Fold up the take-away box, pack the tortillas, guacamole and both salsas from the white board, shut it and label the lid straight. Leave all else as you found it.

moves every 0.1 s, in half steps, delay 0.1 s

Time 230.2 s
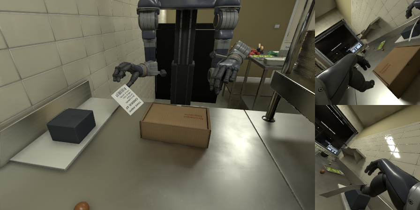C527 R463555405452550428472413458042t515517624i524574625m506574625r490541566l479539559e489572529 L560557394469583454548555568040t515481624i524425625m506426625r490460566l479461560e591574496

L532496501496492505500
L510498502
hold
Rt500501500 L499500503500500500500
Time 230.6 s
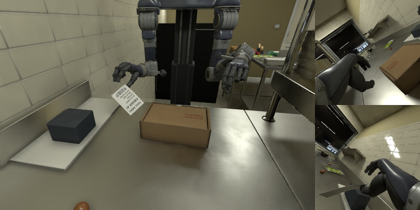C527 R463555405452550428472413458042t516517625i524574625m506574625r490541566l479539559e489572529 L566556394469581450543559569040t515481624i524425625m506426625r490460566l479461560e591574498

hold
Rt499501500
hold
hold
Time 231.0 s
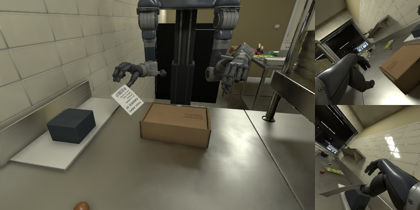C527 R463555405452550428472413458041t515518625i524574625m506574625r490541566l479539559e489572529 L566556394469581450543559569040t515481624i524425625m506426625r490460566l479461560e590574499

hold
hold
R511490499493490495500t500499500 L484502495504508495500t500494500i500504500m500505500
R520482496485482490500 L468506490509516491500
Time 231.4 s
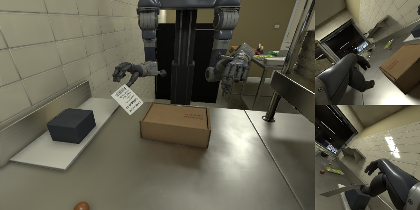C527 R463555405453550427472413459041t515518624i524574625m506574625r490541566l479539559e489572530 L566557394469581451544558569040t515481624i524426625m506426625r490460566l479461560e591574497

R524482494484478488500 L461508487510518488500i500504500m500505500
R528482492485476490500 L461508487510518488500t500496500i500504500m500505500
R535482488485478490500 L462506489510520488500t500496500i500504500m500505500
R545486483484478488500 L462506489508520489500t500496500i500504500m500505500
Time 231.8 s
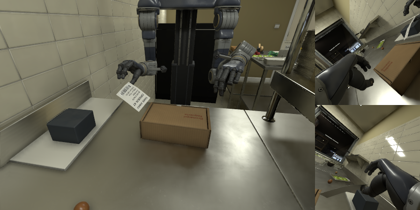C527 R471550402472544414471411464042t515517624i524574625m506574625r490541566l479539559e489571531 L556559390470588463560547565026t516473624i524432625m506433625r490460566l479461560e593574484

R557494472485480490500 L462508489508518489500t499496500i500504500m500505500
R569502463486482491500 L462508489510518488500t499496500i500504500m500505500
R576506459489484492500 L462508489510518488500t500496500i500504500m500505500
R579508460489484492500t501500500 L462508489510518488500t500496500i500504500m500505500
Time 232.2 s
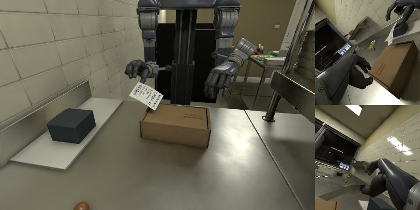C527 R484550395486537408469410469042t515517624i524574625m506574625r490541566l479539559e487573525 L549561388473592472571538559017t515469624i524436625m506439626r490460566l479461560e593572472

R573514463489486492500 L462508489510520488500t500496500i500504500m500505500
R565524470492486493500 L462506489508520489500t500496500i500504500m500505500
R539542488495490496500 L460506489508518489500t500495500i500504500m500505500
R511554508496496497500 L462508489510518488500t500495500i500504500m500505500
